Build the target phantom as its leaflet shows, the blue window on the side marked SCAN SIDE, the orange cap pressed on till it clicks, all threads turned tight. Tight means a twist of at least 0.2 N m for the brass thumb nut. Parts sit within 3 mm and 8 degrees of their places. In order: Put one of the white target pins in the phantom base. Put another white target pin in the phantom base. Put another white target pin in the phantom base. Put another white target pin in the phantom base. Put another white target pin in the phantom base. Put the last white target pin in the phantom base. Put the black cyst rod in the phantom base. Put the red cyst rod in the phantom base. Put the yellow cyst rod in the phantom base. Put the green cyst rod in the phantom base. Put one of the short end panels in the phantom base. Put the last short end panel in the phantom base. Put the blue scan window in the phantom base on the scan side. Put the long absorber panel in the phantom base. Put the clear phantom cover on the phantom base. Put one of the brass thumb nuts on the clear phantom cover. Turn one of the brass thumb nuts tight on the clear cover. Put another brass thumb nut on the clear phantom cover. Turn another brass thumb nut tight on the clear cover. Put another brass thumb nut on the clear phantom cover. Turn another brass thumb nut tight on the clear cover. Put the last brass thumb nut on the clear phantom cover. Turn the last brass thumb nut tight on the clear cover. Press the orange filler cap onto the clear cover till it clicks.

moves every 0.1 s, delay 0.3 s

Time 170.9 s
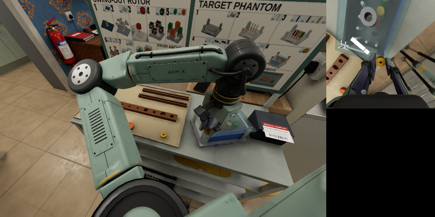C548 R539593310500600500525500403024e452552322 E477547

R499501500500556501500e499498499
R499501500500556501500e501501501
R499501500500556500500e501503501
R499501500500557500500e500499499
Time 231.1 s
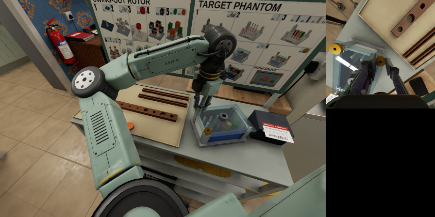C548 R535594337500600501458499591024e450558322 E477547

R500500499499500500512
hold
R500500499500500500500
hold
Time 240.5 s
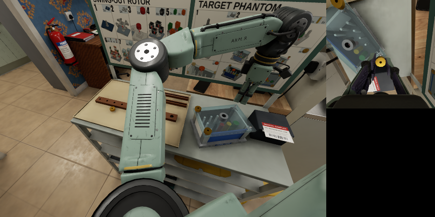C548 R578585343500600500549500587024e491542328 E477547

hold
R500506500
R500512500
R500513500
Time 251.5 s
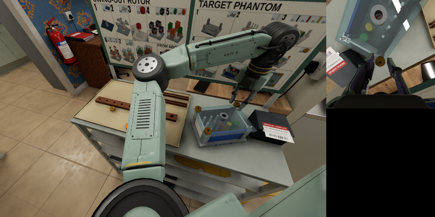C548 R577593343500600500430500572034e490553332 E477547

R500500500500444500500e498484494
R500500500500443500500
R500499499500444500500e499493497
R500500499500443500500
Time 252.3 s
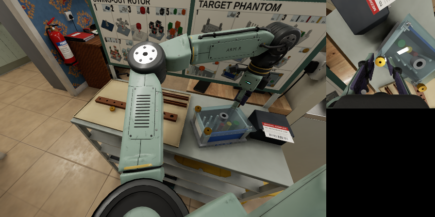C548 R577593342500600500443500418034e489544328 E477547

R500500500500443500500
R500500500500443500500e500499499
R500500500500444500500e500503501
R501500500500443500500
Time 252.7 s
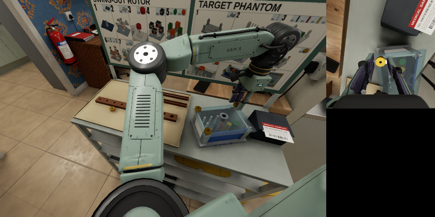C548 R578593342500600500523500403034e489544328 E477547

R500500501500444500500e500500500
R500500500500444500500e499500500
R500500500500444500500
R500500500500443500500e500502501
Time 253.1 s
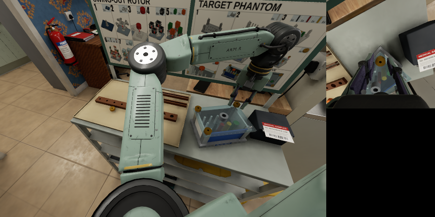C548 R578593342500600500587500451034e489544328 E477547

R500500501500443500500
R500500501500444500500e500500500
R500500500501445500500e500500500
R500500500500447500481
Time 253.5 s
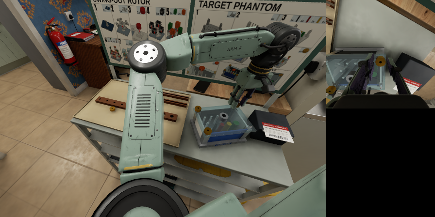C548 R578593342500600500595500532034e489544328 E477547

R500501500500467500500
R500501500500491500500
R500500500500521500500
R500500500500544500500e501512505
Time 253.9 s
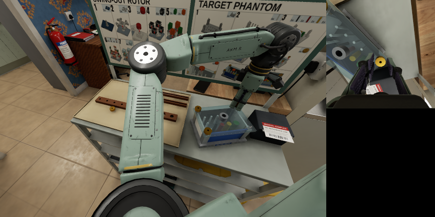C548 R578593343500600500546500589033e489543328 E477547

R500500500500555500500
R500500500500556500500e502513505
R500500499500556500500
R500500499500556500500e502511504
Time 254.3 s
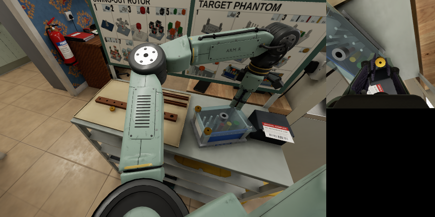C548 R578593343500600500576500565025e490548330 E477547

R500500499499557500500
R500500499499556500500e502510503
R500500499500556500500e500501500
R499500499500556500500e499496499
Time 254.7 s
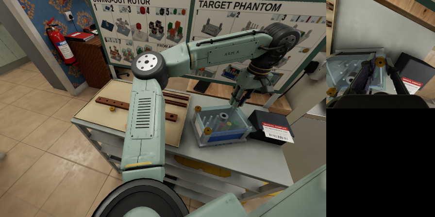C548 R578593342500600500599500487024e490553331 E477547

R499500500500556500500
R499500500500557500500e501503501
R499500500500556500500e498494498
R499500500500557500500
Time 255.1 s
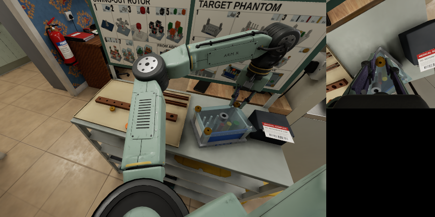C548 R578593342500600500558500418024e490554332 E477547

R499500500500556501500e502506502
R499500500500557501500e500497499
R499500500500557500500e498494498
R499500501500556500500
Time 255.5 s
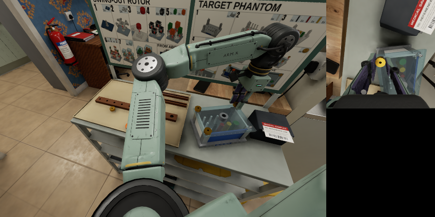C548 R578593342500600500489500401024e490554332 E477547

R499500501500557500500e499500500
R500500501500557500500e499496499
R500500501500555500500
R500500501500555500500e501504501
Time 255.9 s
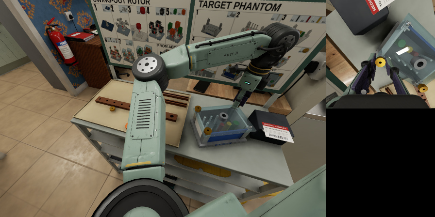C548 R577593342500600500413500451024e490554332 E477547

R500500501500555500500e499494498
R500500501500556500500e499497499
R500500501500557500500
R500500501500554500500e503510503
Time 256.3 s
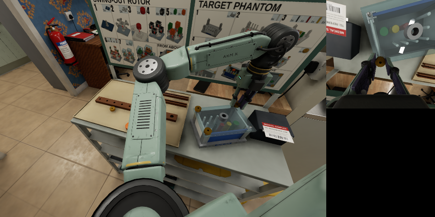C548 R577593342500600500405500530024e490554332 E477547

R500500501500533500500
hold
R500500500500502500500
hold
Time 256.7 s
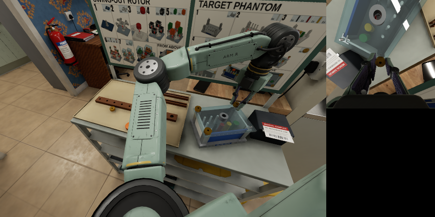C548 R577593343500600500453500588024e491557333 E477547

hold
R500499500500500500510
R500499500500496500500
R500499500500476500500e498494498
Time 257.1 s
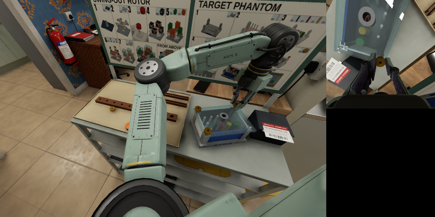C548 R577593343500600500457500590024e491557333 E477547

R500500500500456500500
R500500500500446500500e498489497
R500500500500445500500
R500500500501444500500e497487496
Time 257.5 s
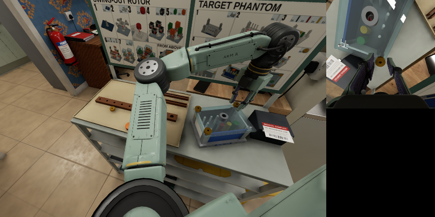C548 R577593343500600500437500578034e491555332 E477547

R500500499500444500500e497485495
R500500499500444500500
R500500500500443500500e498486495
R500500500500445500500
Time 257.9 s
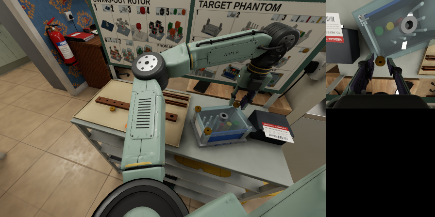C548 R577593343500600500400500508034e490549330 E477547

R500499500500444500500
R500499500500443500500e499499499
R500500500500443500500
R500501500500443500500e500502501
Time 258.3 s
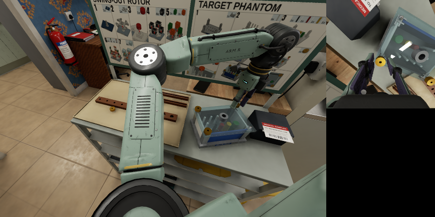C548 R577593342500600500427500432034e489545329 E477547

R501500500501445500500
R501500500500443500500e499501500
R500500500500443500500e500501500
R500500500500445500500
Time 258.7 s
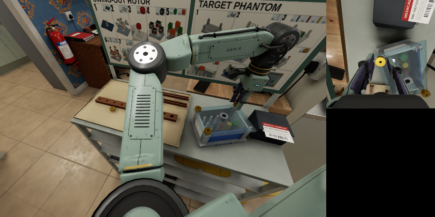C548 R577593342500600500491500400034e489544328 E477547

R500500500500443500500e500502501
R500500500500444500500
R500500501500444500500e500502501
R500500501500443500500e500502501
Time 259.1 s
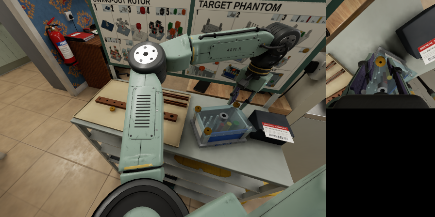C548 R578593342500600500568500426034e489544328 E477547

R500500500500443500500
R500500500500444500500e500500500
R500500500501445500500
R500500500500445500500
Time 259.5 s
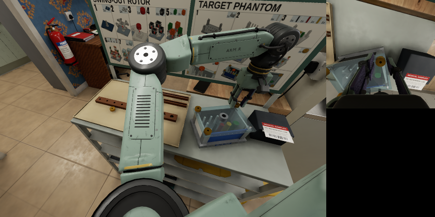C548 R578593343500600500600500501034e489545329 E477547

R500500500500448500481e499494497
R500500500500467500500
R500501500500492500500
R500501500500521500500
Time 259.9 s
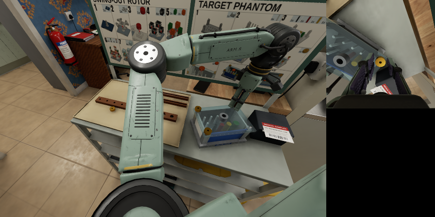C548 R578593343500600500559500581034e489543328 E477547

R500501500500544500500
R500501500500554500500
R500501500500557500500e501514505
R500501500500557500500
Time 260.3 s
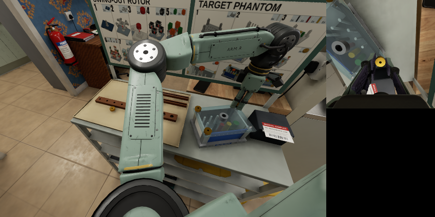C548 R578593343500600500561500579025e489545329 E477547

R500501500500557500500e502512504
R500501500500557500500
R500501500500557500500e502512504
R500500500500557500500e501507502
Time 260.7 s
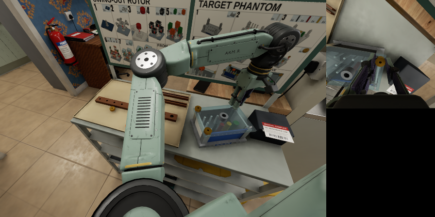C548 R578593343500600500600500509024e490551331 E477547

R499500500500556500500e499496499
R499501500500557500500e498497499
R499501500500557500500
R500501500500557500500e500499500
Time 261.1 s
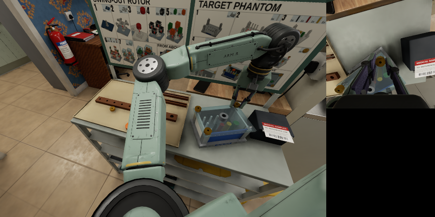C548 R578593342500600500573500432024e490554332 E477547

R500501500500557500500e500496499
R500501500500557500500
R500500500500556500500e500501500
R500500500500556500500e499493498
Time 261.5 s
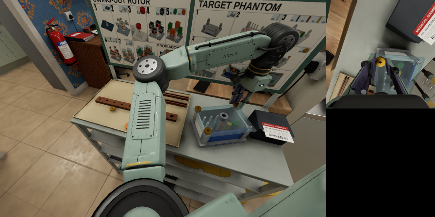C548 R578594342500600500499500400024e490553332 E477547

R500501500500556500500
R500501501500557500500e502506502
R500501501500556500500e499496499
R500500500500556500500e499497499
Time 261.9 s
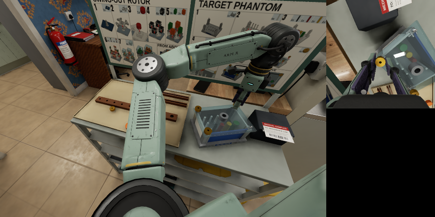C548 R577593342500600500425500433024e490554332 E477547

R500500500500556500500
R500500500500556500500e500500500
R500500500500557500500e499495499
R500501500500556500500e499500500
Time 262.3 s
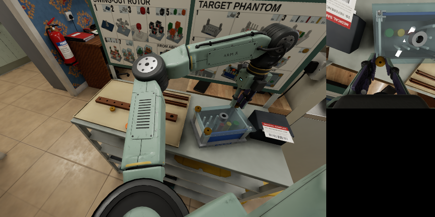C548 R577594343500600500400500500024e490554332 E477547

R500501500500553500500
R500500500500534500500
hold
hold
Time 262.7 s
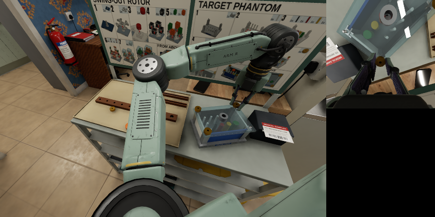C548 R577594343500600500432500574024e490554332 E477547

hold
R500500500500500500510
R500499500500496500500
R500499500500478500500e498493498
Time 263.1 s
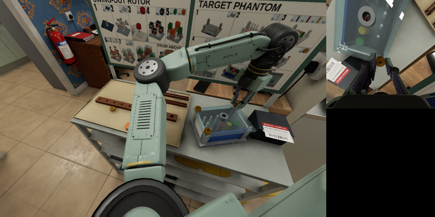C548 R577594343500600500457500590024e491556332 E477547

R500500500500458500500
R500500500500449500500e497490497
R500500500500447500500
R499500500500446500500e497488496
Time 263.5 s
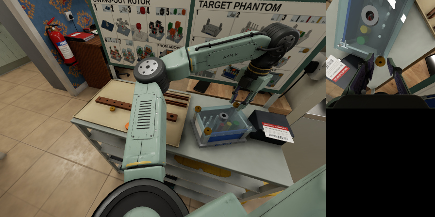C548 R577593343500600500445500584035e491555332 E477547

R500500500500447500500
R500500499500446500500e498486495
R500500499500447500500
R500500500500448500500e498487495
